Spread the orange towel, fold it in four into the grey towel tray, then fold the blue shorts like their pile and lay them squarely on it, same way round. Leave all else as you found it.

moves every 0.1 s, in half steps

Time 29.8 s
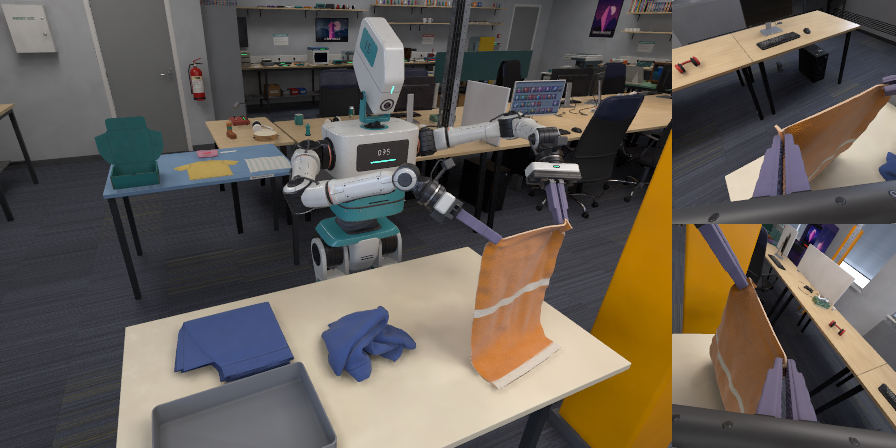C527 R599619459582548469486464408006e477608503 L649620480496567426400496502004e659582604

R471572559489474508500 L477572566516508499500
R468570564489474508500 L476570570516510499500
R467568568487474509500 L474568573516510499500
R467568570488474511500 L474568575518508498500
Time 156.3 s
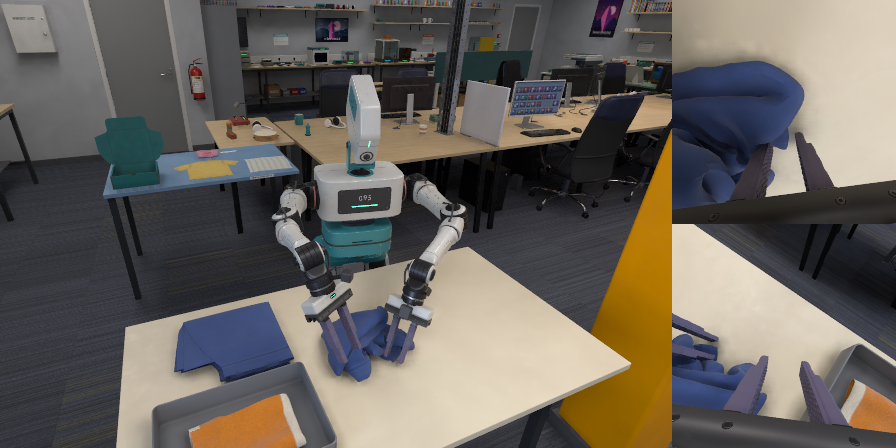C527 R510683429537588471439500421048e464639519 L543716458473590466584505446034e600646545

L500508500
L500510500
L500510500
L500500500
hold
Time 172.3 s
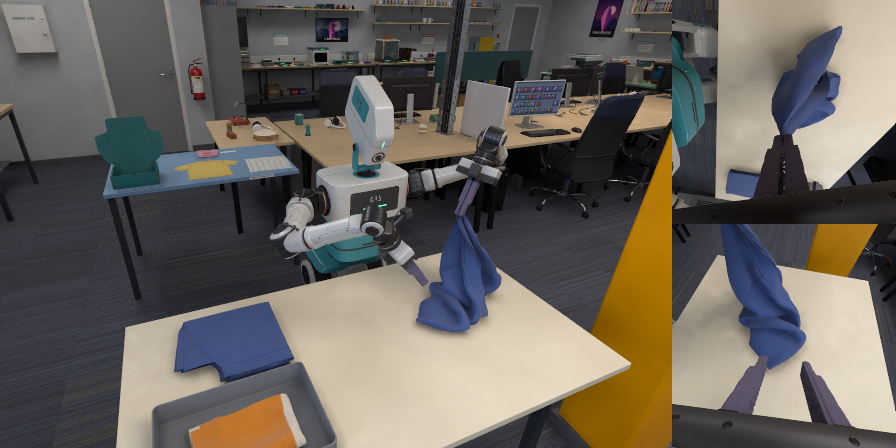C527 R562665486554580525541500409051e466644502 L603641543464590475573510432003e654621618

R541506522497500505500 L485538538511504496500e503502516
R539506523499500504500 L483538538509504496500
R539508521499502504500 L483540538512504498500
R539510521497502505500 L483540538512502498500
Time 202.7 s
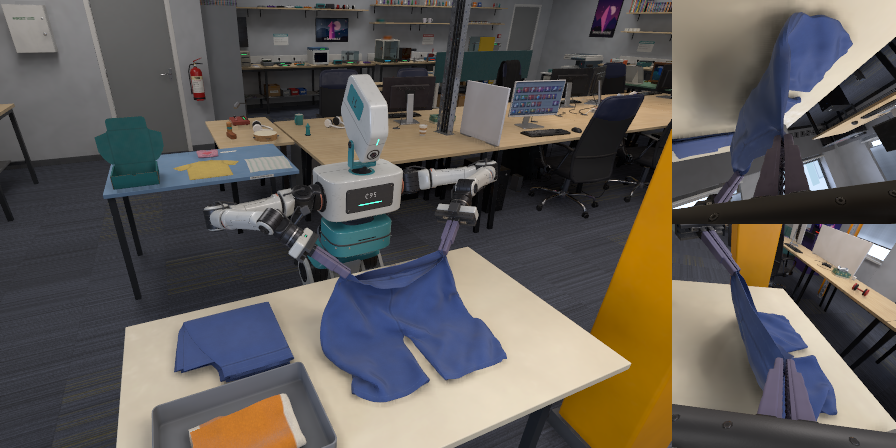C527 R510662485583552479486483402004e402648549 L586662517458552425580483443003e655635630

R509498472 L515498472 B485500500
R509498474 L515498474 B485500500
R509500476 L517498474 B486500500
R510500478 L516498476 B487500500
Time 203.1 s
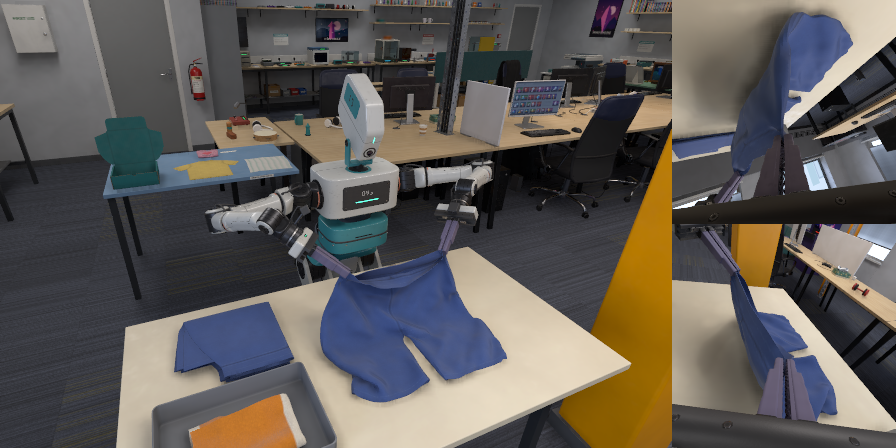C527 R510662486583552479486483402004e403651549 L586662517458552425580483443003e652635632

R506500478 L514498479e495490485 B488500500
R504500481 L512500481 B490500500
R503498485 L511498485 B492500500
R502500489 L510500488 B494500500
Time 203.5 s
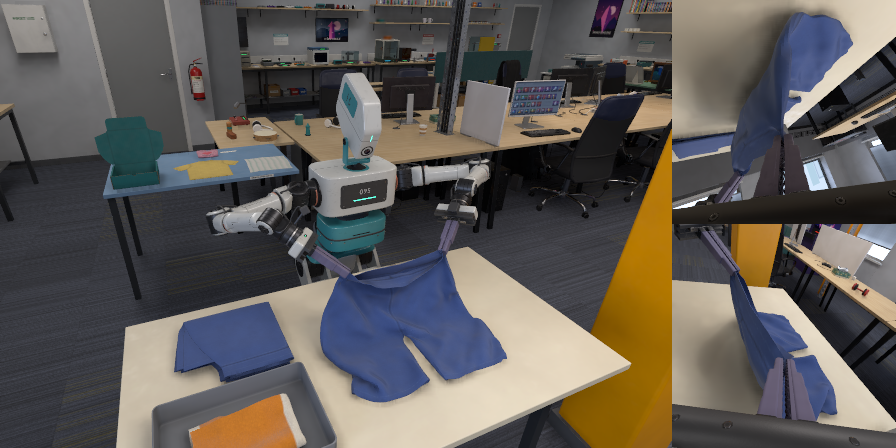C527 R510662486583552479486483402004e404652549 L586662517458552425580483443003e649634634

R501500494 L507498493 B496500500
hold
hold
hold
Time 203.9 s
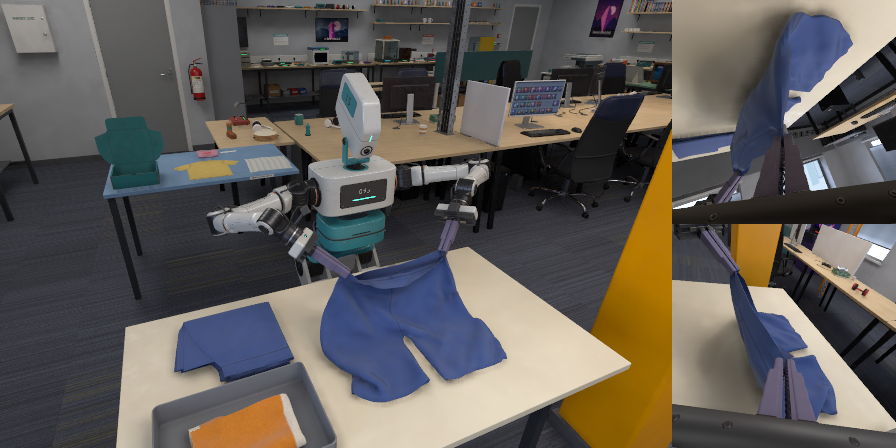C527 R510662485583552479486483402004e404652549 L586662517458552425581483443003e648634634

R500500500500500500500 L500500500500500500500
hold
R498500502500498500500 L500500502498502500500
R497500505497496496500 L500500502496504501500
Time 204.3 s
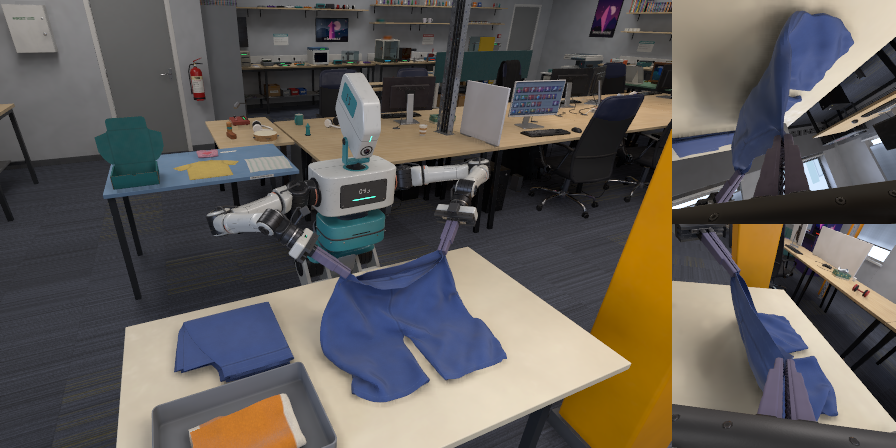C527 R511662486583552480486483402004e404653549 L586662517458551425580483443003e649635634

R497504505497492495500 L499502504494510501500
R497506507496486493500 L497506507493514504500
R498508509496482489500 L497510507489518504500
R496510511495478487500 L496508509487522505500
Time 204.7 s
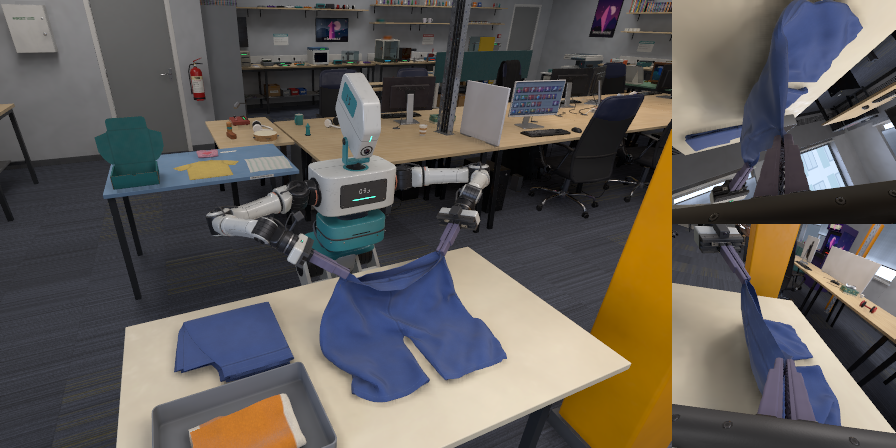C527 R510664487589545488496481402004e403653551 L585664518447544427573480435003e650640636

R496512511495476485500 L494510511487524505500
R497512513495476485500 L494510511485524507500
R497510513495478485500 L494510509485524507500
R496508511493478485500 L494510511485526505500
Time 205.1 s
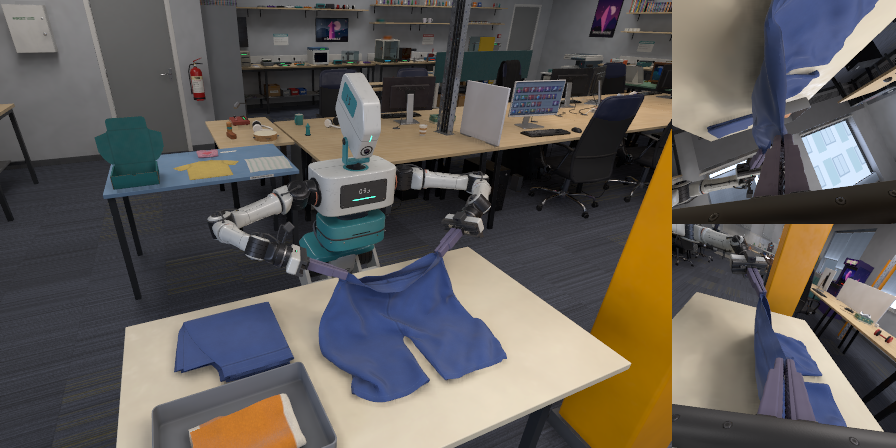C527 R509666490594533502511476404004e404656550 L584666521433534434562476425003e650650637

R496510511493476485500 L494510511485526505500
R497512513495476487500 L494510511485524507500
R495512513495476487500 L495510513485524507500
R495510513495476485500 L495512513485524505500
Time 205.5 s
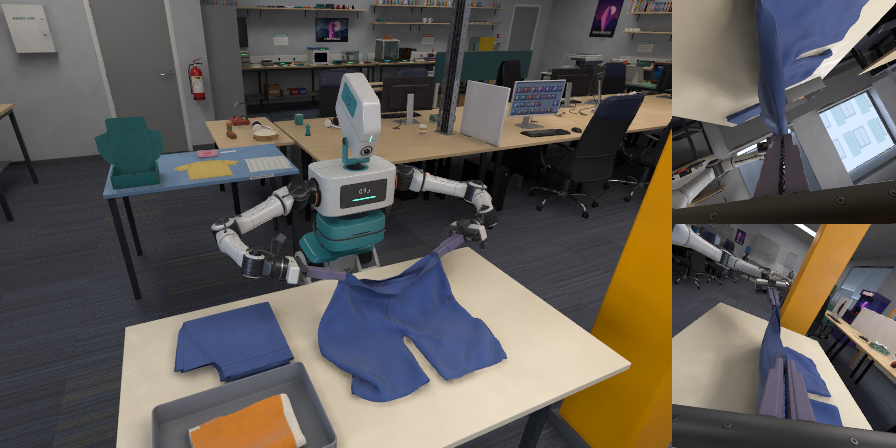C527 R508669493595523519525470408004e408662546 L583669524420523445548470418003e649660635

R495512513495476485500 L494512511485524505500
R494512511495478485500 L495510513485524507500
R494510511495478485500 L497510515485524507500
R493510514495476487500 L497512515485524505500
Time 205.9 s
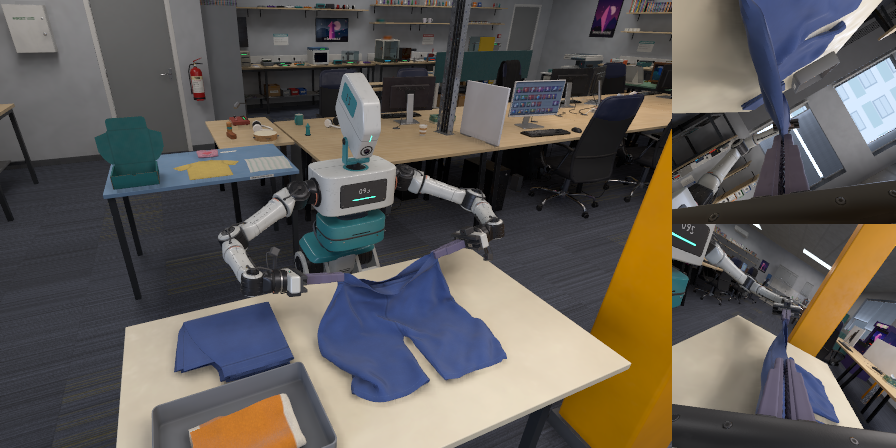C527 R507671495594514532535463414004e414667542 L582671526411514456536463414003e647667630

R493512514495476487500 L497512513485524505500
R492512512495476485500 L497512513485524507500
R492510512493478485500 L497512513487524505500
R494510509494480489500 L497510513489520504500
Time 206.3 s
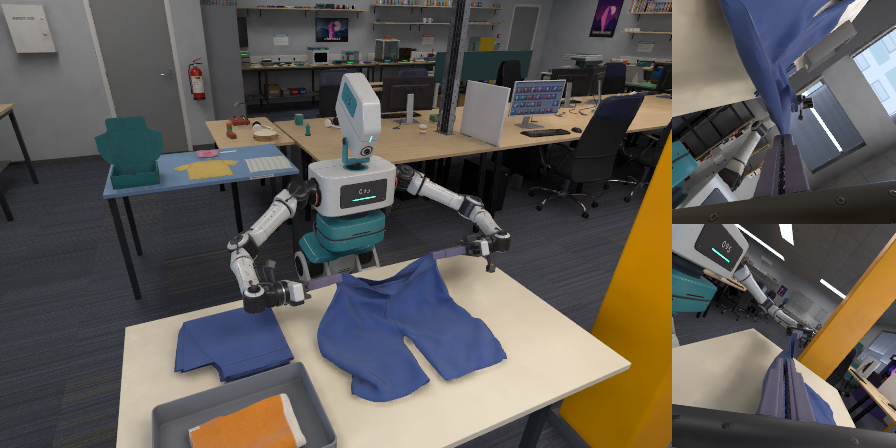C527 R505674498587505550546454424004e423672537 L581674529404505474521454414003e643672623

R495508507496484491500 L498506511491516504500
R497506507498488492500 L499506506493512504500
R497504505499494496500 L499504504496508501500
hold
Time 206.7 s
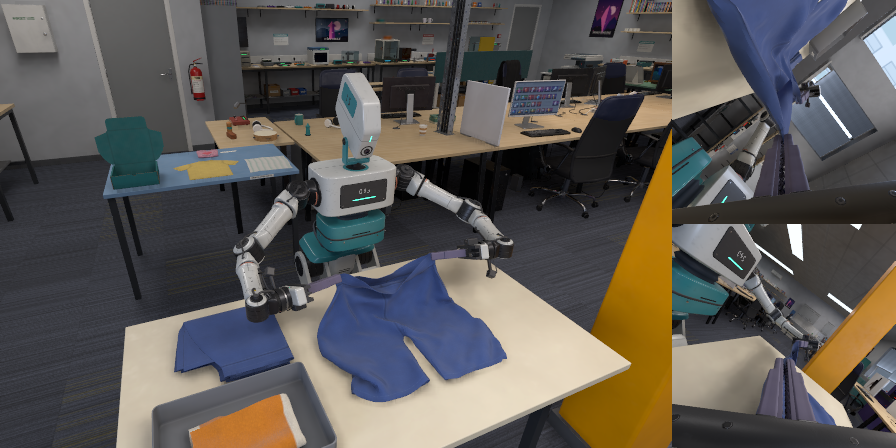C527 R504675499583502556549451428004e429674534 L581675531402502481515451414003e640674618

hold
hold
hold
R499502504498500500500 L499504504498500500500e505494505
R496506509496498499500 L498508511498500498500e506496511
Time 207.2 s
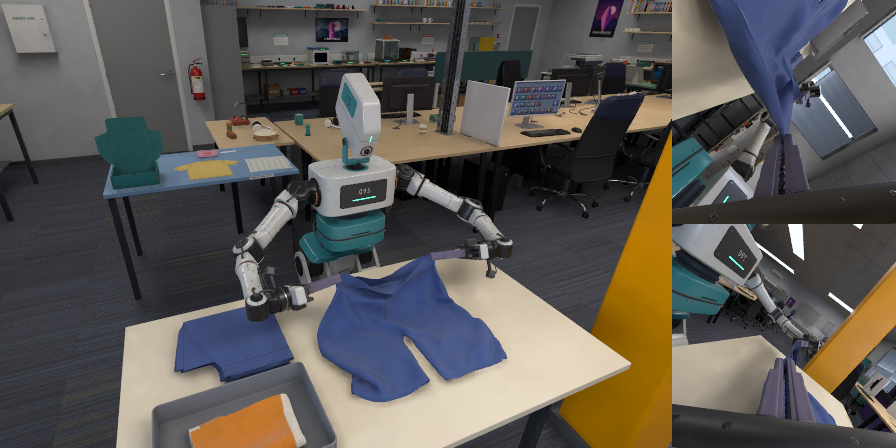C527 R504675500583503556550450429004e428674534 L581676531402502481515450415003e641674619

R490512512496498499500 L497512517495500497500
R487516517494500499500 L496516521495502495500
R486520521491500498500 L495520526493502495500
R484522524491500498500 L493522528491502496500
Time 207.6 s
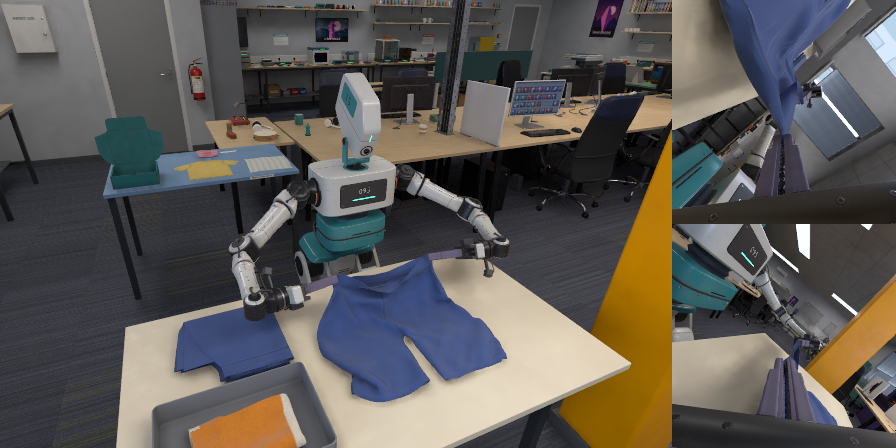C527 R501679504583504556549446432004e424675537 L580679536402505481513446417003e642675623

R483524526491500498500 L494524530493500495500
R482524524489498498500 L494522530493500495500
R484522522492498500500 L495520527493502495500
R486518519494500499500 L497518523493502495500
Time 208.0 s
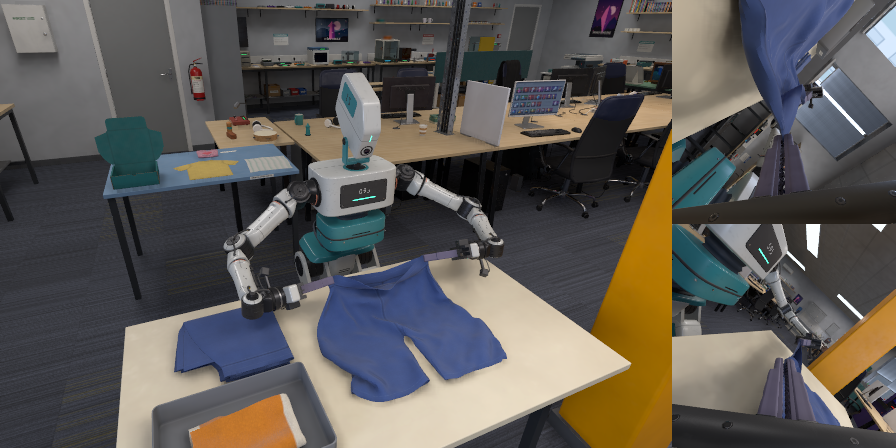C527 R498684509582507556549441436004e418675542 L578684542402507482511441420003e644676630

R489514515494500499500e482494512 L497514517
R491510508e489492506 L500510512498500498500
R495504503
hold
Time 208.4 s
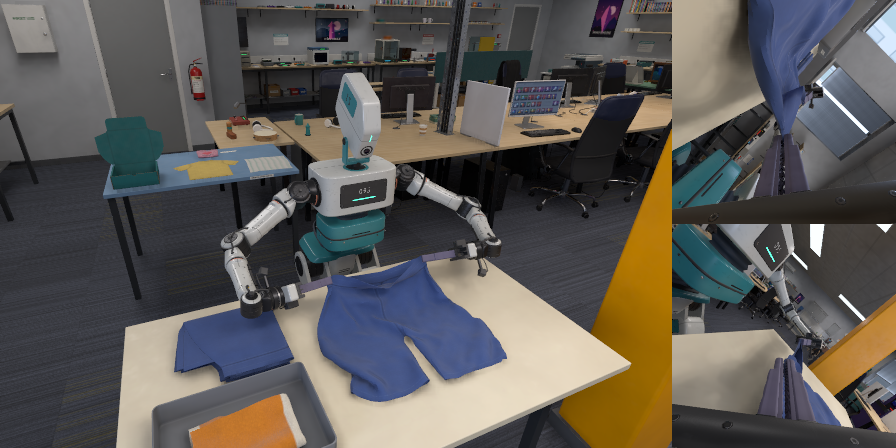C527 R497686511582508556549439437004e415674544 L577686545402507481510439421003e644677632

hold
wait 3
R495504503496498501500 L501504506497502496500
R491510508490496500500 L498510511494504491500
R491516514486494501500 L497516517491506487500
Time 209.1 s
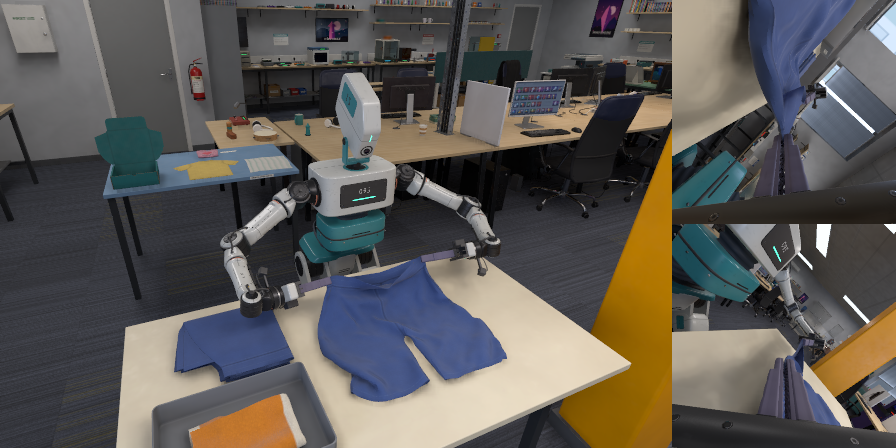C527 R496687512582510557549437440004e415674544 L577687546402510483508437423003e644677632

R490522520482492502500 L494520522489508484500
R487526525476490503500 L491524528484510481500
R483528528472488504500 L490528531481512479500
R484530532472488504500 L490530533483514479500
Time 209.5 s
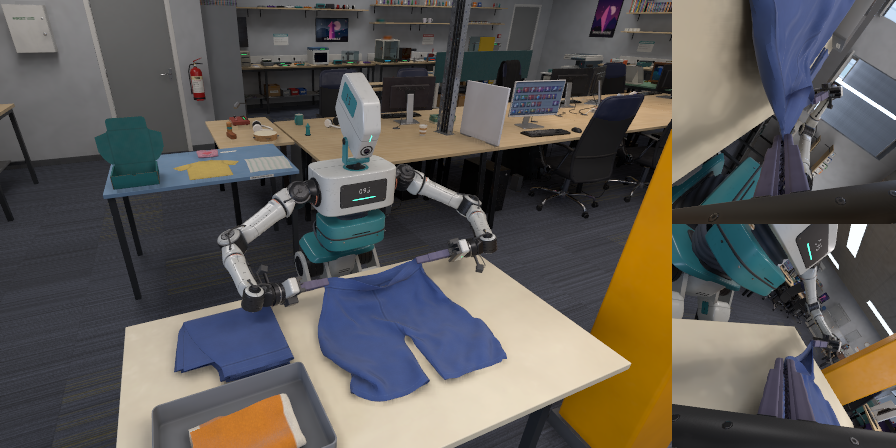C527 R494693519576523560555428458004e412672546 L574693552403522488491428432003e645676635

R484532532472488504500 L488532533483514477500
R484532532472488504500 L489532535483514477500
R484532532472486502500 L489532535483512479500e508486517
R484534532474488501500 L487532535483512479500e508484517
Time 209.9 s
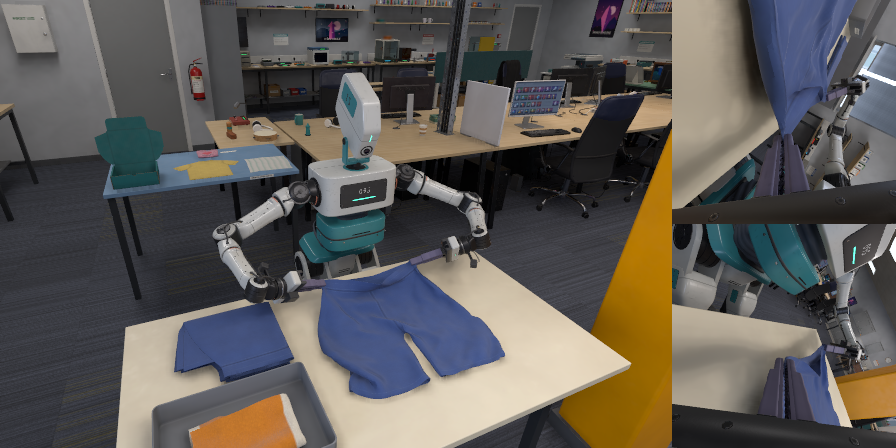C527 R491699525571535561559422477004e407669550 L572699559407535493476423441003e646674638

R482534534474488503500 L487532535483512479500
R482534534474488503500 L487532535483512479500
R484532534474488503500 L486534533483512479500
R486530531476490503500 L486532531486512480500
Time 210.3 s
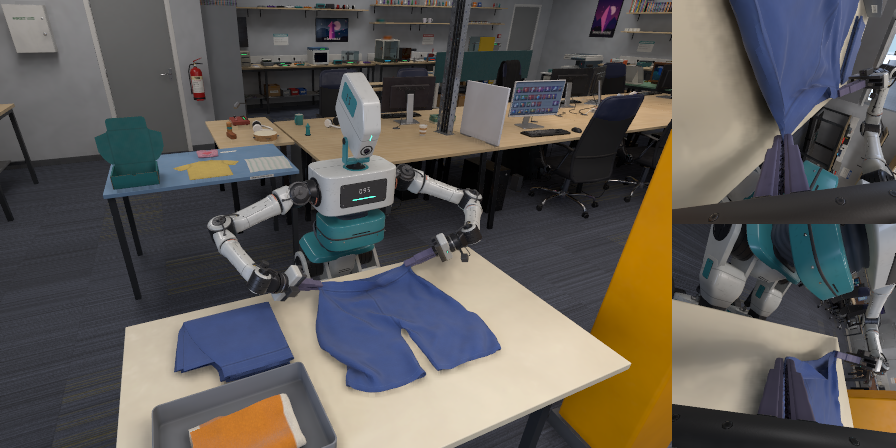C527 R488707533565548559561421497004e402663555 L568707566412548495459421455003e647672642

R487526527480492502500 L490526529489510484500
R490520520486492501500 L492520522489508488500
R493514514490494502500 L495514513493504493500
R497508507494498501500 L497506507497502496500
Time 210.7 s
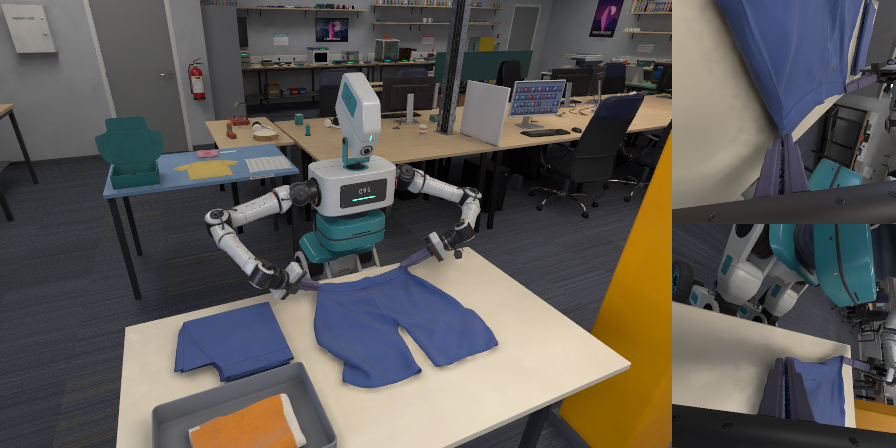C527 R486712538561556556562422510004e399659558 L566711571417556496449422463003e648671644

hold
hold
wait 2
R500498498500500500508 L500500500500500500510
R500498498500500500520 L500498500500500500521
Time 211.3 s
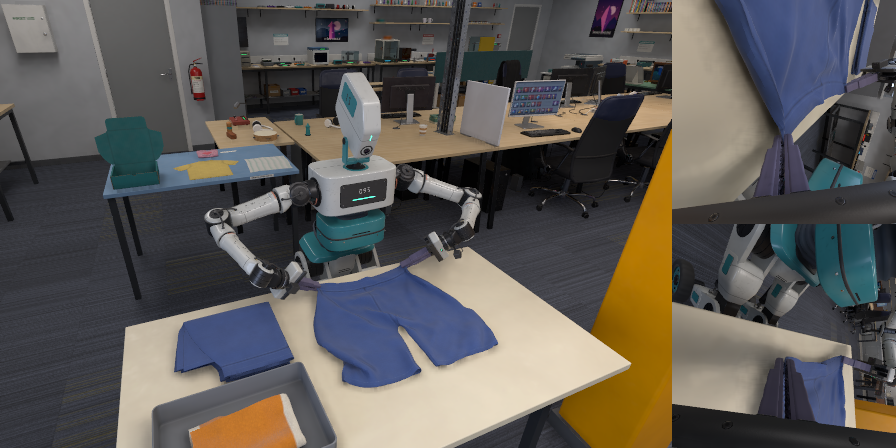C527 R486712538561556556562422511004e399658558 L566711571417556496449422464003e648671644

R500496500 L500496502
hold
L500498500
hold
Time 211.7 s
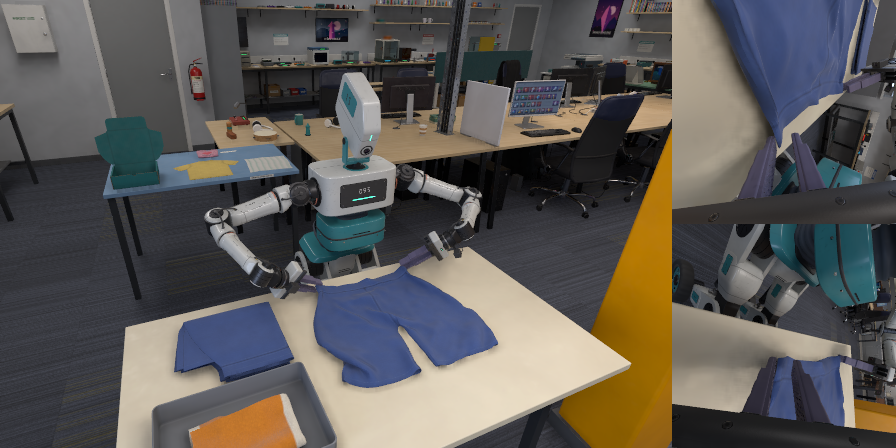C527 R486711538561556556562422511024e399658558 L566711571417556496449422464024e648671645

hold
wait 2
R491492494 L510492500
R483484487500500500504 L521484502500500500504
R476476480 L531476502
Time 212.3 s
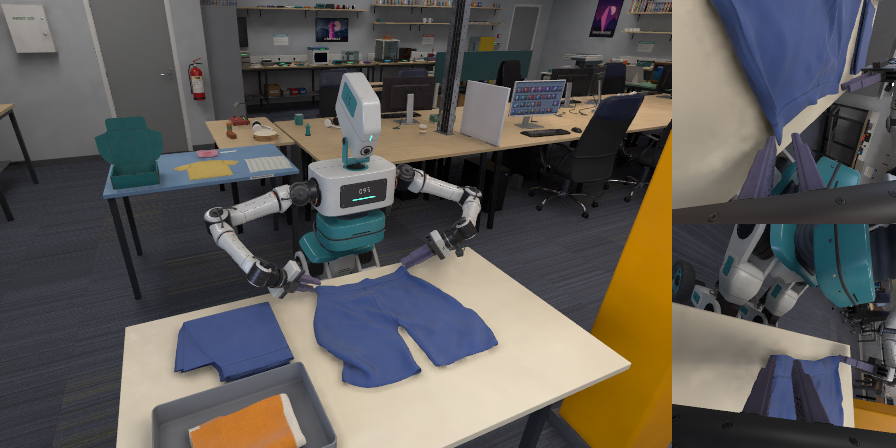C527 R484709537561556556562422511024e398657558 L568709572417556496449422464024e648670645

R472468473498502502506 L539470500500500498506
R479460468493506507500 L546464495498498488500
R487454464486508513500 L547458488494496481500
R492448459483510516500 L547454482493494477500
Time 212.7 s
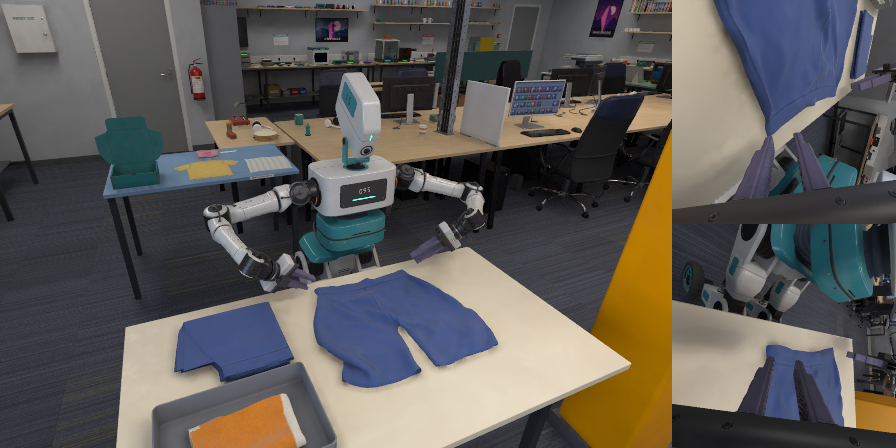C527 R479701530560562550566426512030e398654559 L578701570422562493443426465030e650665647

R496446452481512518504 L550452475492492473504
R500448449481514518500 L547454470490492473500
R504452448481514516500 L544460466490494473500
R508464447481512516500 L539472461492494473500
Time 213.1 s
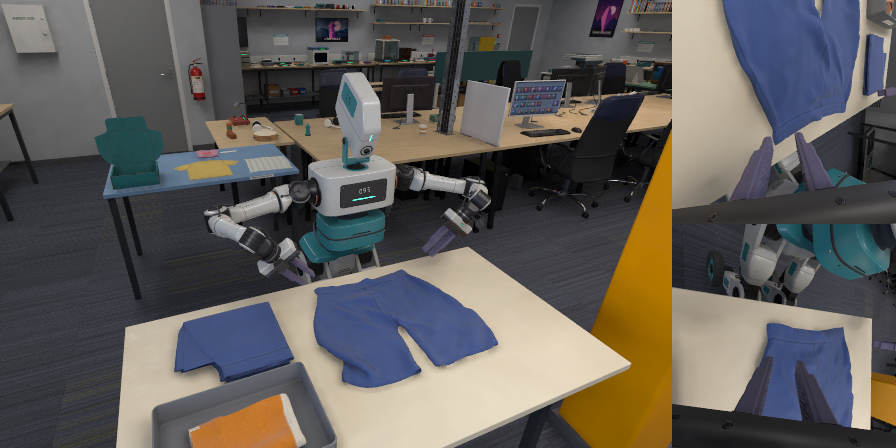C527 R479689519555576534577438515034e400655555 L589691564437576485431436466034e651659644

R512476447481512518500 L536480458492492473503e499478465
R516488448483514518500 L531490453491494475500e500478469
R516498448483512516503e530512465 L529500451491494477500e494486462
R517504445482510514500 L526504448494494479500e494494458
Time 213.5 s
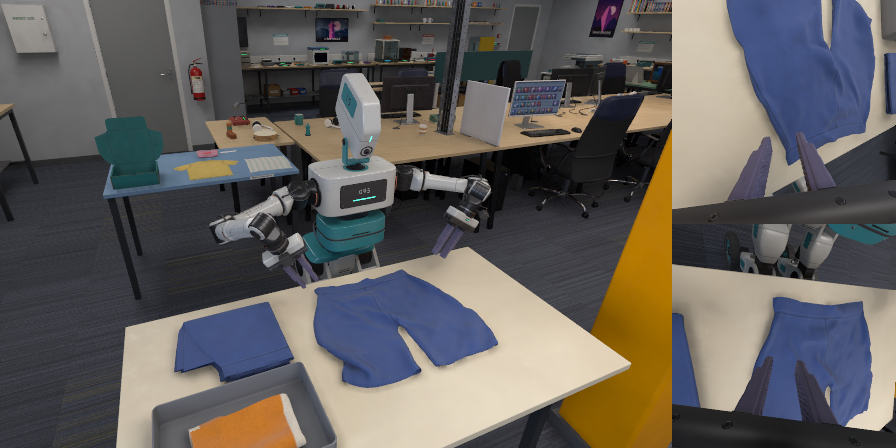C527 R482686507546587519586451515034e407659547 L596689554453586477422448466037e650655637

R519504445482510514500 L526502446491494477500e491490457
R519506443485512515500 L527504443491494477500e492490459
R521504441484512513500 L529504441492494479503
R523504440482512514500 L530502437491494477500
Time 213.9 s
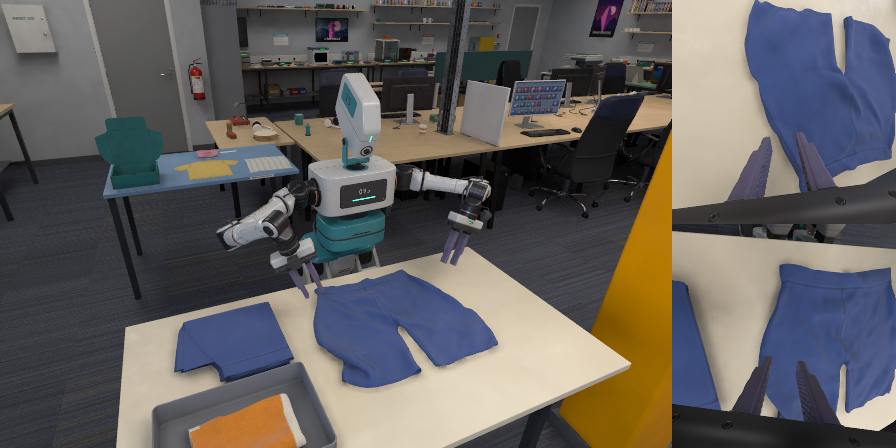C527 R486687494537593505592463512037e416661539 L602690541469590471416460465037e648653627

R523504440483512516500 L530502435491494477500
R524506438483510516500 L529506433493494477500
R526508436482510514503e541482471 L529506431493494477500
R527510433482512514500e538482476 L528506429491494477500
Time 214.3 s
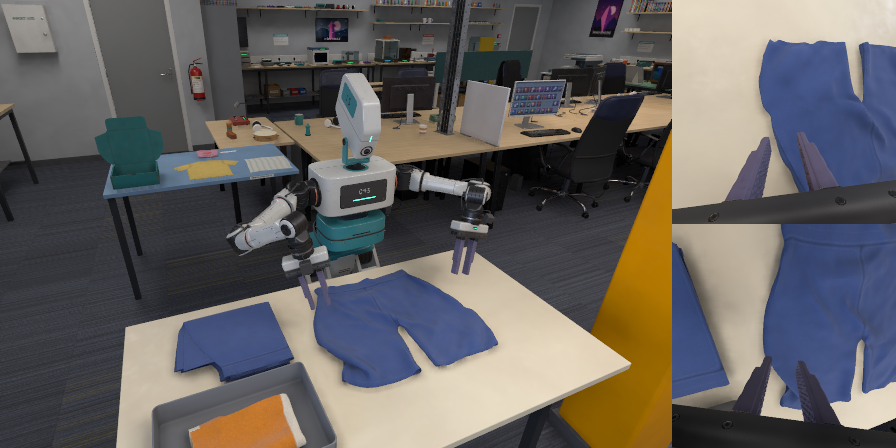C527 R491688480525596490597476508037e426659532 L608690526486593465411473463040e644651616

R529510433482512514500 L529506425491492477500
R533512432483510516500 L529510421491492477503
R535514430483510516500 L526510419491494477500
R537516429482510514500 L526510417491494477500
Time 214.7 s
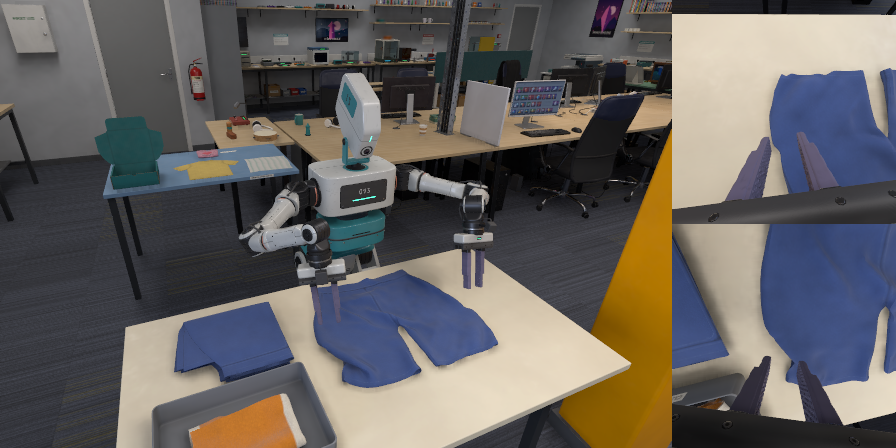C527 R498691465512597477599488502040e438657526 L614692509504591460410486459040e637649604

R537518431482510514500 L526512415491494477504
R536518436484510513500 L522514420492496479500
R533518442486510511500 L518512429492496483500
R526514458489506508500 L514508446493496487500
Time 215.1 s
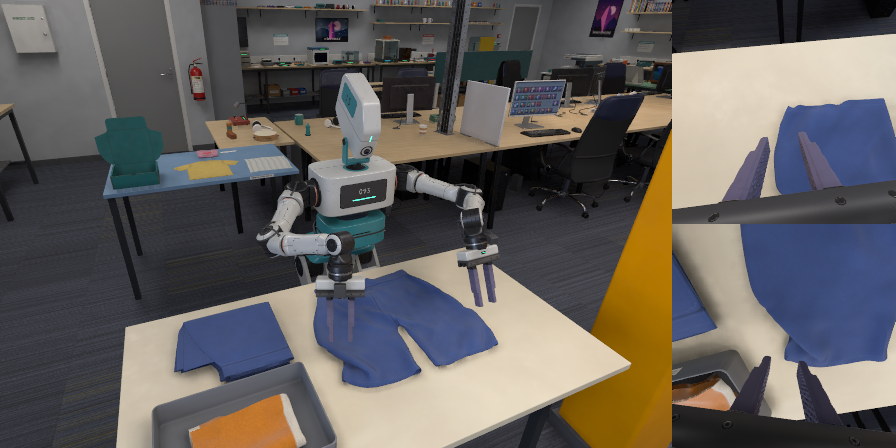C527 R506694451500594466600498495040e453655522 L619695492519588456410498456044e627648593

R518510470491504506500 L508506462494498491500
R509506484 L504504481
L501502494
hold
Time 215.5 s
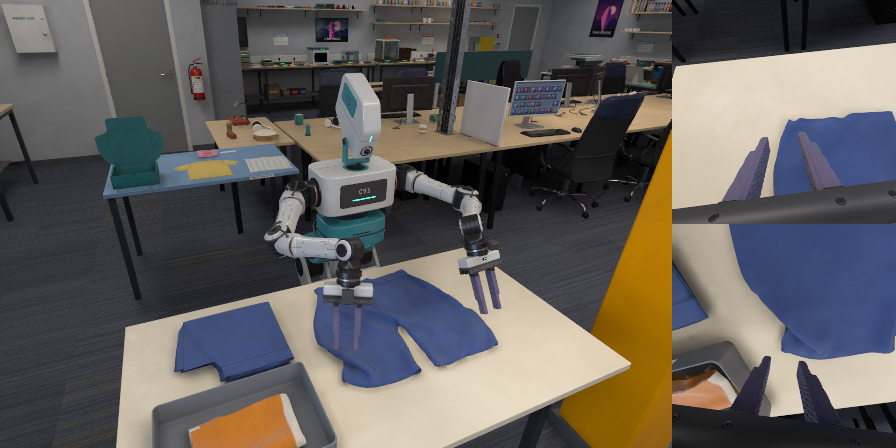C527 R508696447497593463600501494040e458655521 L620696486523586454410500456044e624648590

hold
R501508496 L501508494500502500500
R502516489 L503516485500504500500
R503526483 L503526477500508500500
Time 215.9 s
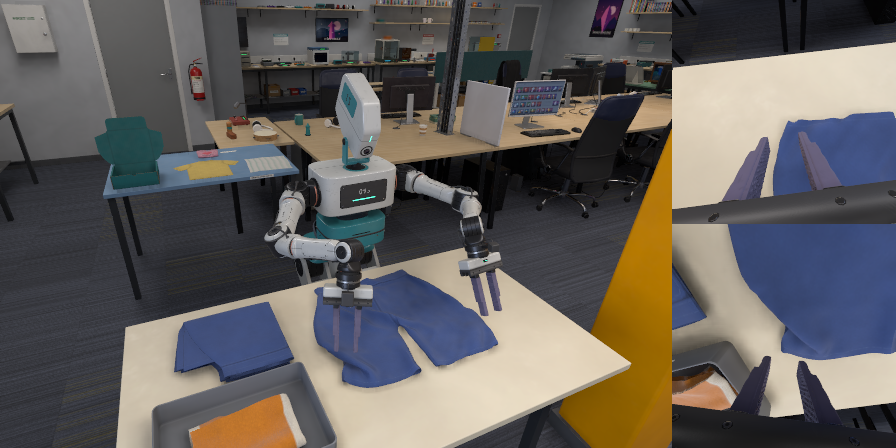C527 R508697446497593463600501494040e458655521 L621697485522586454410500457044e623649589

R504534481500500498500 L505534473500512500500
R504544481 L506544470500514500500
R502550481 L506550470500514500500
R503550485 L505548476500510500500
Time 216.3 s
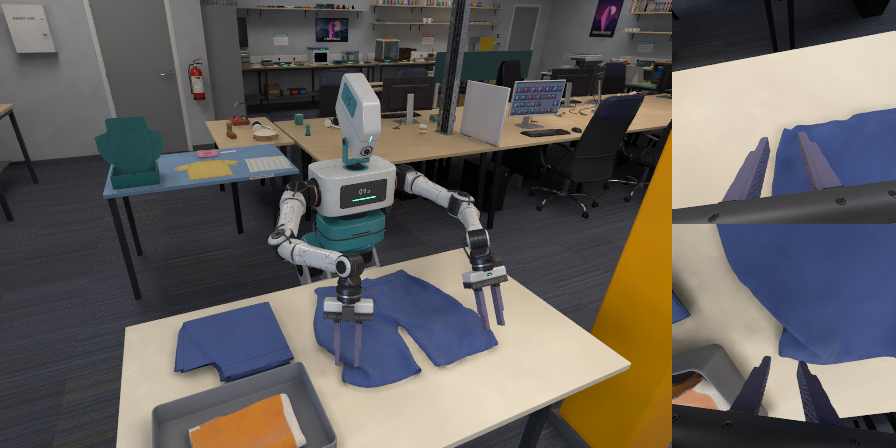C527 R509707442498593463600500494040e461658521 L622707478517586452406500466044e618653585

R502544489 L505542485
R501534494 L504532491498502498500
R501522496 L503524493
R500510500 L503512495
